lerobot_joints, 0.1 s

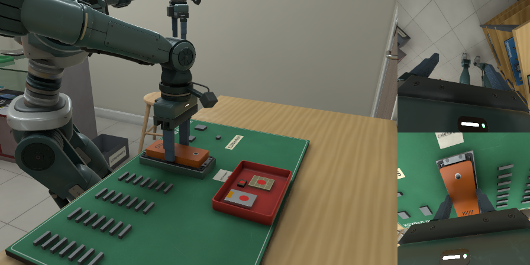R joints 66 110 -86 128 -95 71 -116, 244 -452 51, 0 0 -100, -70 -71 0, 55. L joints 93 52 -79 103 -85 102 -128, 453 242 196, 0 0 -100, 0 -100 0, 110. Torso joints 400. Base. Camera 65 -1098 383, 31 86 -40, 94 -33 1
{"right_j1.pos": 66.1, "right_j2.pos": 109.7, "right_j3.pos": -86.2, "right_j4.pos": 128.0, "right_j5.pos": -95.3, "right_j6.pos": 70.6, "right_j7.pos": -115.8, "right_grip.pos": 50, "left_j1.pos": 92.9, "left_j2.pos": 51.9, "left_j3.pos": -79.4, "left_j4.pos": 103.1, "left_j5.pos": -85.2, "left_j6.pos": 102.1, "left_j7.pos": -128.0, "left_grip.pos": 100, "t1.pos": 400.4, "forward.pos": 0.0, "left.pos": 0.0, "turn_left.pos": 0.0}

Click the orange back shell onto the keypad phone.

{"right_j1.pos": 66.2, "right_j2.pos": 109.7, "right_j3.pos": -86.1, "right_j4.pos": 128.0, "right_j5.pos": -95.2, "right_j6.pos": 70.7, "right_j7.pos": -115.9, "right_grip.pos": 59, "left_j1.pos": 92.8, "left_j2.pos": 51.9, "left_j3.pos": -79.4, "left_j4.pos": 103.1, "left_j5.pos": -85.3, "left_j6.pos": 102.0, "left_j7.pos": -128.0, "left_grip.pos": 100, "t1.pos": 400.4, "forward.pos": 0.0, "left.pos": 0.1, "turn_left.pos": 0.0}
